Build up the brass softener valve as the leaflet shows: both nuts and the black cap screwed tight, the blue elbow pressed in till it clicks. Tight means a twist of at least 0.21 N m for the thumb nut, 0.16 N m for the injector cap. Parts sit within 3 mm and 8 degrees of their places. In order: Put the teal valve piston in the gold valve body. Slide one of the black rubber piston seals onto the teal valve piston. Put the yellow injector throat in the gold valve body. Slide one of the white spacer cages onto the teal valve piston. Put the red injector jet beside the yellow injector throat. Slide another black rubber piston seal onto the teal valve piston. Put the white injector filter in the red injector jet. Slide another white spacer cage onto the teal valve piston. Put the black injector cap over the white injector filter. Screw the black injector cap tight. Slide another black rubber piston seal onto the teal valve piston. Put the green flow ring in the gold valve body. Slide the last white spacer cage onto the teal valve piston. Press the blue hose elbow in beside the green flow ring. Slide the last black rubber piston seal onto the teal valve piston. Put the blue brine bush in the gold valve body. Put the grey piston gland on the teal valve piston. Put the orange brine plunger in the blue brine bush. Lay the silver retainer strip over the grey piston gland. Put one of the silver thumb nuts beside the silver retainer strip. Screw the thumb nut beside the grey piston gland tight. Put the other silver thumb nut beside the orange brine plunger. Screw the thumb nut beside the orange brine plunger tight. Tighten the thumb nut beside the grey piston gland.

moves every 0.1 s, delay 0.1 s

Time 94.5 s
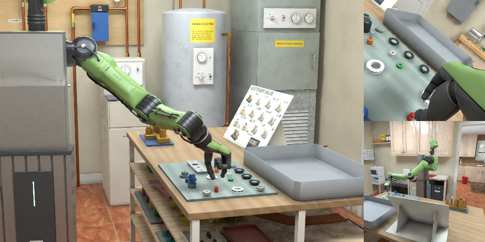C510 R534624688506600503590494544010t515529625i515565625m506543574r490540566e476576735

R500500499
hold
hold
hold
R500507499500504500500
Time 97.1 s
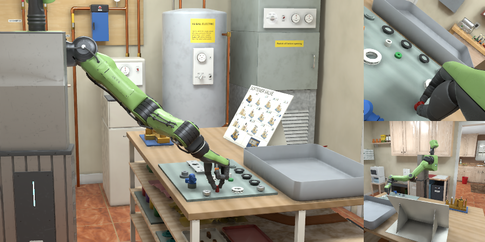C510 R534631687506600502594494533000t514538624i516558626m507543570r490540562e474578737

hold
R499497500500499500500m500500497r500501498
R499491500500497500500
R502482500501495500500
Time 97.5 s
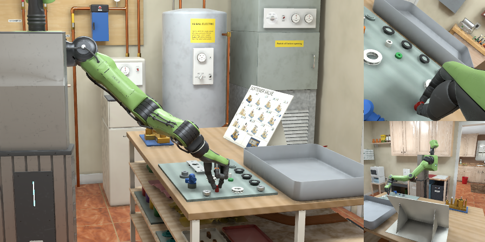C510 R534630687506600502594494535000t515538625i516558626m507544567r490541559e475578737

R504474501502495500500
R506468501503496500500
R508464503503497500500
R507466503503497500500
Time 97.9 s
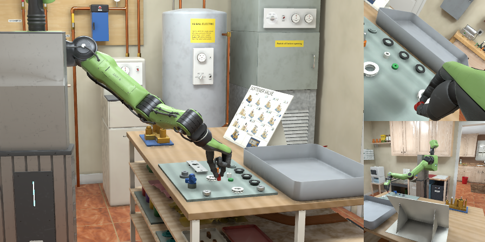C510 R537617688505600505591493540000t515538625i516558626m507544566r490541559e478573734

R505472503502498500500
R503482503502499500500
R501492502
R500498501
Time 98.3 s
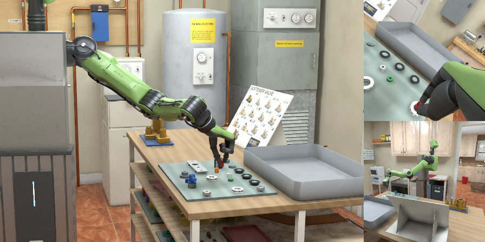C510 R538609689505600508591492542000t515538625i516558626m507544566r490541559e480570733

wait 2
B500500502
B500500507
B500500515
B500500524
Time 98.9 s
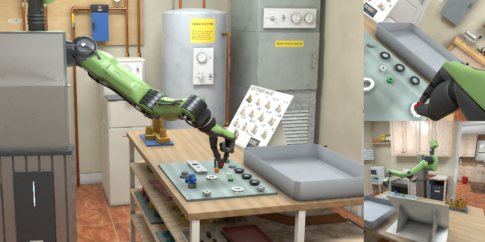C510 R539609691505600508590492543000t515538625i516558626m507544566r490541559e480570735

R500500501 B500500532
B500500539
B500500545
B500500552
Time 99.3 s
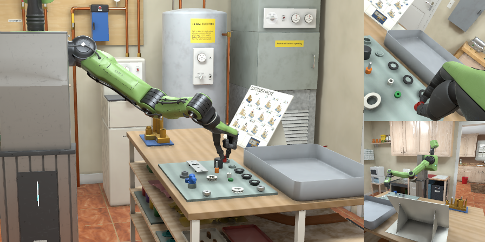C510 R543609708504600509585492552000t515538625i516558626m507544566r490541559e479570747

R500499501 B500500558
B500500564
B500500569
R500500500t502508498m500501500 B500500574
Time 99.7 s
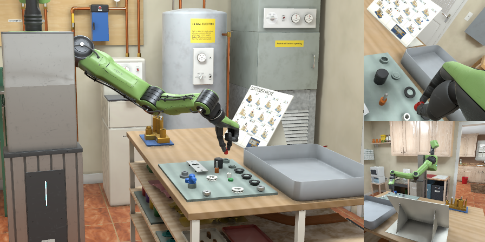C510 R545609739503600510575492566000t515538625i516558626m507544566r490541559e476570767

B500500577
B500500580
B500500582
R499500501500499500500 B500500584
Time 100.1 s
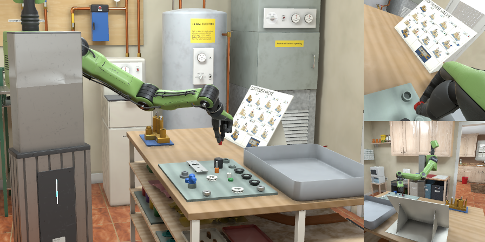C510 R541609779500600510557492581000t515538625i516558626m507544566r490541559e466570790

B500500585
B500500586
B500500584
B500500583
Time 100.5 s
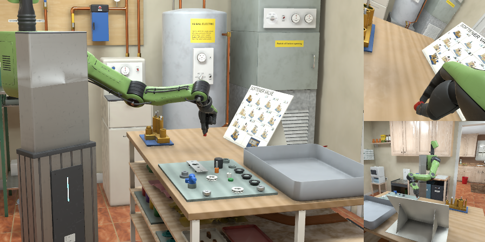C510 R525609820498600509534492594000t515538625i516558626m507545566r490541559e450570812

B500500581
B500500578
B500500574
R500499499 B500500569
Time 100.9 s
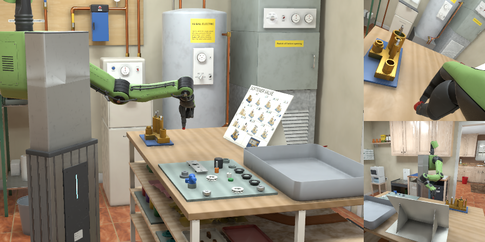C510 R504609850496600509514492599000t515538625i516558626m507545566r490541559e436570825

B500500564
B500500559
B500500553
B500500546
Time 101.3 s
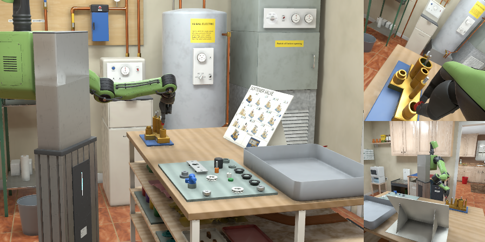C510 R480609873494600508495492600000t515538625i516558626m507545566r490541559e418570835

B500500539
R500500499 B500500532
B500500524
R501500499500501500500 B500500516
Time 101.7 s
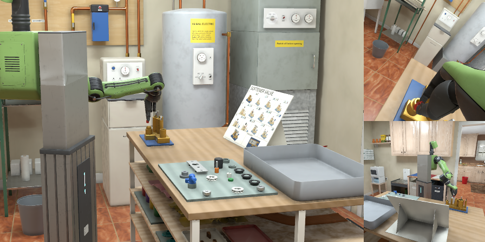C510 R462609886494600507482492598000t515538625i516558626m507545566r490541559e404570841

B500500508
hold
hold
R501500501
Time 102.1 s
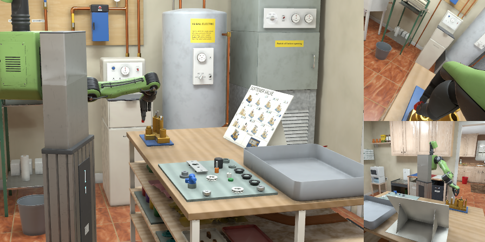C510 R459609888493600507480492598000t515538625i516558626m507545566r490541559e402570841

R507504505500502498500
R513507509499505497500
R514510510499506496500
R513510509500505496500
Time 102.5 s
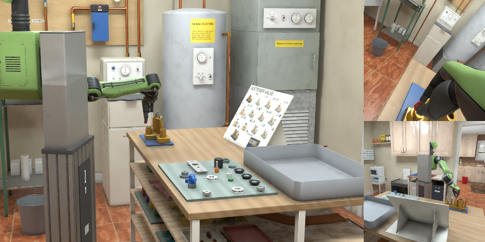C510 R463612891497600506486494599000t515538625i516558626m507545566r490541559e404569840

R508506505
R503501502500501499500
R500500500
hold
hold
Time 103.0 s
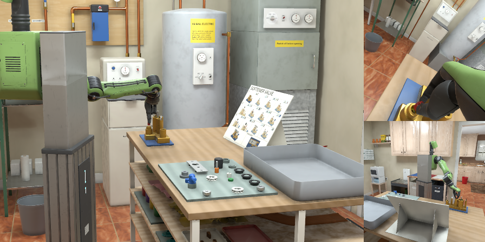C510 R465613892500600506488494599000t515538625i516558626m507545566r490541559e405569840

R499501500500499500500
R499502500
R500502500
hold
hold
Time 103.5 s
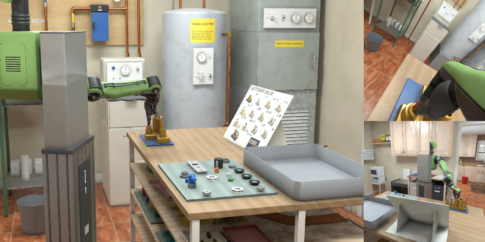C510 R465614892500600505487495599000t515538625i516558626m507545566r490541559e405569840

hold
R500500499
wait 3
R501501500
R501502500500501500500
R500502499
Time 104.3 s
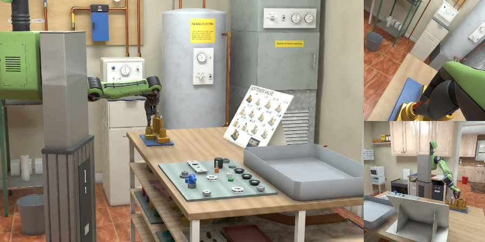C510 R465615892500600505488495599000t515538625i516558626m507545566r490541559e405569839

R500503499
R500503500
R500502500
R500501500
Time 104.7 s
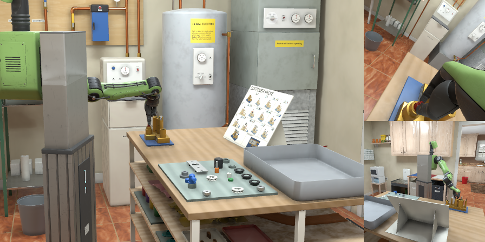C510 R465616892500600505488495599000t515538625i516558626m507545566r490541559e405569839

hold
hold
hold
R500502500499501501500
R500505500
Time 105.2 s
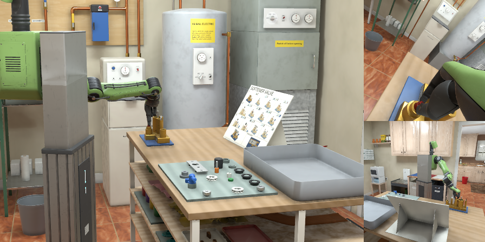C510 R465616892500600505489495599000t515538625i516558626m507545566r490541559e406569839

hold
hold
hold
hold
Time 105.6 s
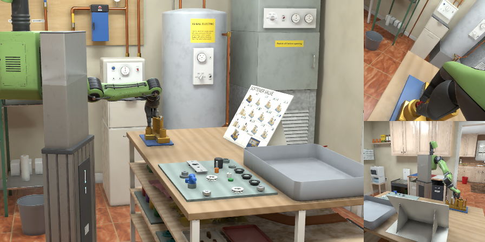C510 R465617892499600504489496599000t515538625i516558626m507545566r490541559e406570839

Rt500504499i501496499
Rt500501500i500499500
Rt500498500i500501500
Rt500497500i499503500
Rt500496500i499504500
Rt500493499i499507499m500500502r500500502
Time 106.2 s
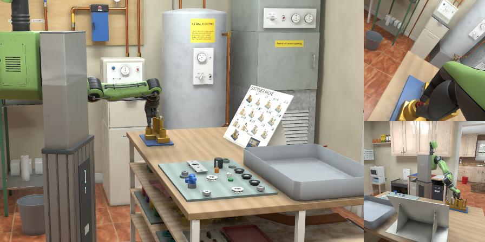C510 R465617892499600504489496599002t515535625i515560626m507545566r490541559e406569839

Rt500495499i500503499m500498504r500499504
Rm500499505r500499505
Rm500499504r500499504
Rr500500503
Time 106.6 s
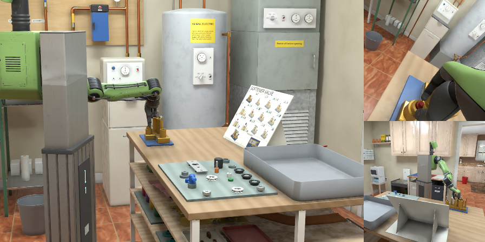C510 R465617892499600504489496599009t515530624i515564625m507543571r490540564e406570839

R500496500500499500500m499500502
R500489500500498500500
R501479501499499502500t500491500i500509500m500501502
R501470504498502504500t500484500i500517500
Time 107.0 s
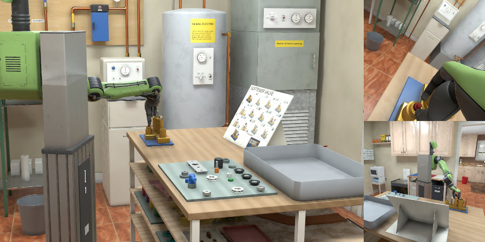C510 R465613892498600504488496599011t515528624i516565625m506543573r490540566e407568839

R503468507497504505500t500485500
R505474509497506504500
R505484507498506503500
R502493504
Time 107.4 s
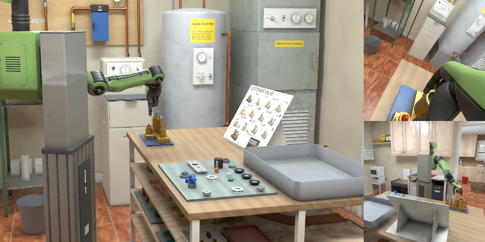C510 R467602895493600500495499600033t515514624i515580625m507544574r490540566e410563840

hold
R500500500500500500500
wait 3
R500500499
B500500496
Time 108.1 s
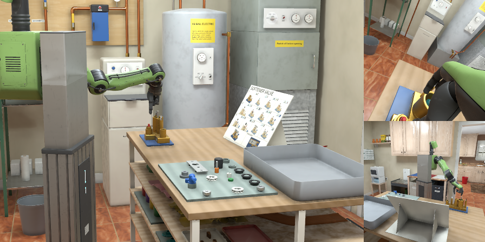C510 R467602896492600500497500600034t515513624i515581625m507544574r490540566e411561840

B500500487
B500500476
R501500499 B500500466
B500500457
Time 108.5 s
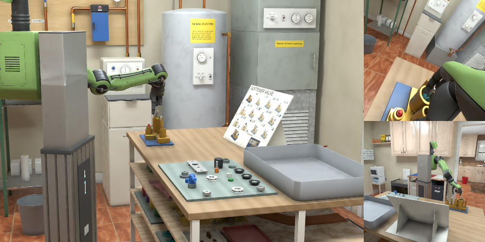C510 R474602891493600500501500600034t515513624i515581625m507544574r490540566e417561838

R501499499500501500500 B500500448
R501499499 B500500441
B500500434
R500500499 B500500429
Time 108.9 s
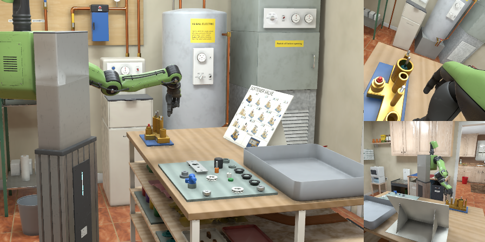C510 R498602873493600501518500598034t515513624i515581625m507544574r490540566e434561829

R500500499 B500500424
B500500421
B500500419
B500500418
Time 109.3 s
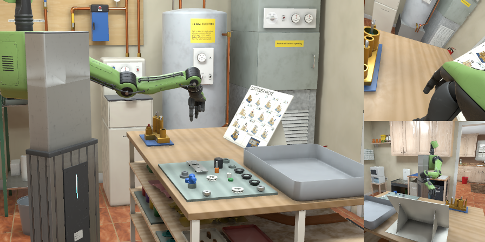C510 R522602845493600503537500593034t515513624i515581625m507544574r490540566e448561817

B500500418
B500500419
B500500422
B500500426
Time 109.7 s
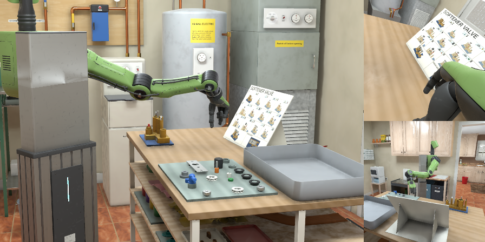C510 R545602801494600505561500579034t515513624i515581625m507544574r490540566e468561791

B500500431
B500500438
B500500445
B500500453
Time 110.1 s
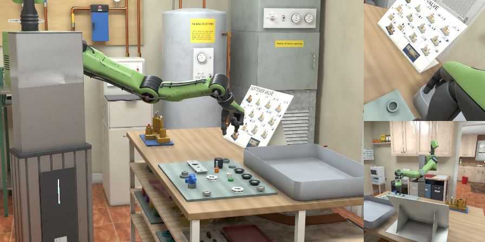C510 R554602765495600506575500566034t515513624i515581625m507544574r490540566e476561772

B500500461
B500500471
R500500501 B500500481
B500500491
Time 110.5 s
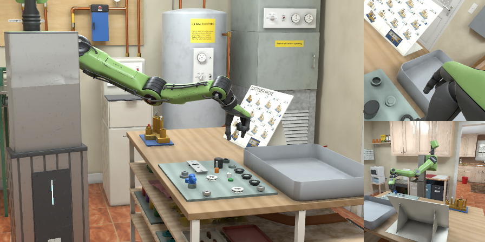C510 R556602746496600506582500557034t515513624i515581625m507544574r490540566e479561762

R500499502500499500500
hold
hold
hold
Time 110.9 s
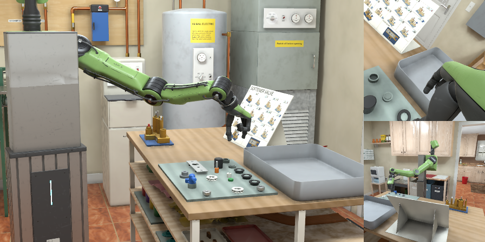C510 R556601745496600506582500557034t515513624i515581625m507544574r490540566e479561762

R502509501
R504519502499500499500
R505529503498500499500
R506534504497500498500
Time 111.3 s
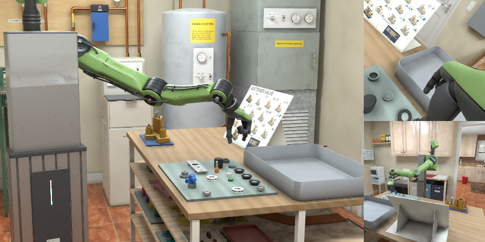C510 R557607745496600505582500557034t515513624i515581625m507544574r490540566e479562761

R506536504497500498500
R505535505497501498500
R504528505497501498500
R504520505
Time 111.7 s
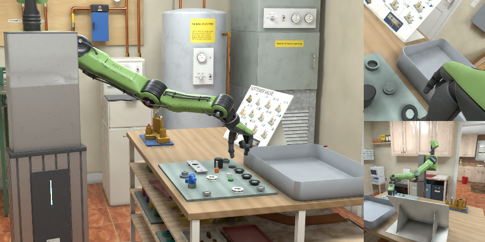C510 R560620747498600502582501557034t515513624i515581625m507544574r490540566e478564760

R502510503
R501503500499500499500
hold
hold
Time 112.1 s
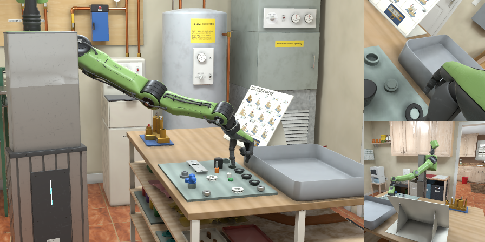C510 R561626748500600499582501557034t515513624i515581625m507544574r490540566e477564759

hold
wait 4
R498507498500502500500
R496515496500504500500
R496516496500505500500
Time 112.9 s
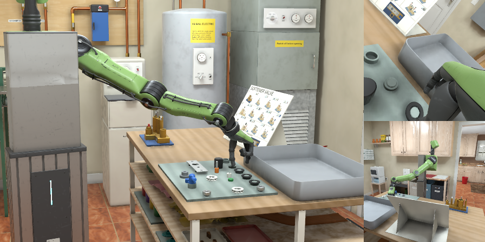C510 R560629747500600499584501555034t515513624i515581625m507544574r490540566e477566759

R499512498500504500500
R500509500500503500500
R500507500
R500504500500501500500
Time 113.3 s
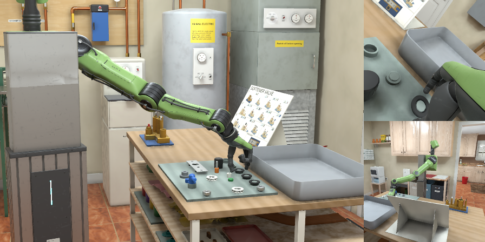C510 R560633747500600499586501551034t515513624i515581625m507544574r490540566e476566759

hold
hold
Rt500505500i499496500
Rt500506500i499495500
Ri500495500
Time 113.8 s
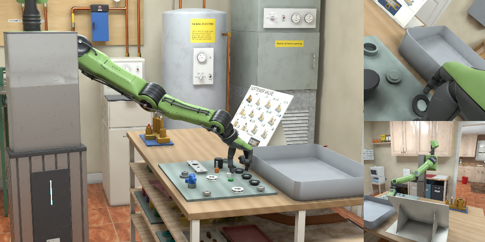C510 R560634747500600499586501550031t515515624i515579625m507544574r490540566e476567758

Rt500504500i500495500
Rt500504500i500495500
Ri500496500
Rt500504500i500495500
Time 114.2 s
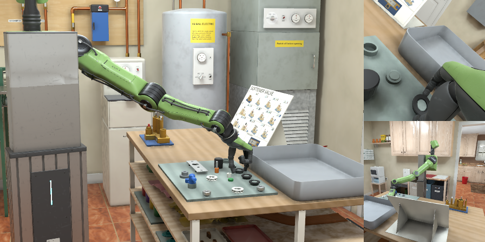C510 R560634747500600499586501550023t515520624i515573625m507544574r490540566e476567758

Rt500502500i501497500m500500499
Rt500503499i501496499m500500497r500500498
Rt500505499i500495499r500500497
Ri500495499m500500497
Rm500500497r500500497
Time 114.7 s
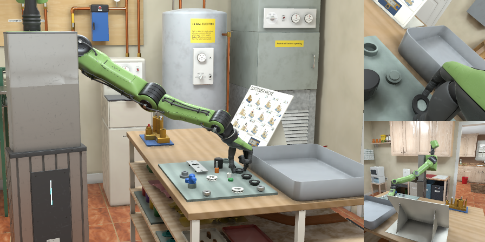C510 R560634747500600499586501550022t515521624i515572625m507544572r490540563e476567758

hold
R500499500
R500493500500498500500
R500485501500496500500
R503476504501496501500
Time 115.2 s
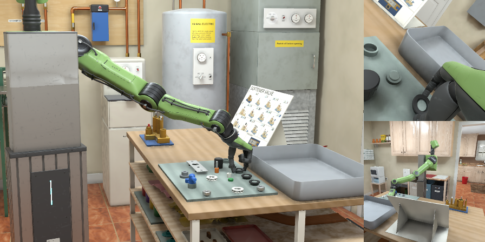C510 R560632747500600499585501552022t515521624i515572625m507544569r490540561e476566759

R506470509502497503500
R510464517503498505500
R512460525504499506500
R512458531503500507500
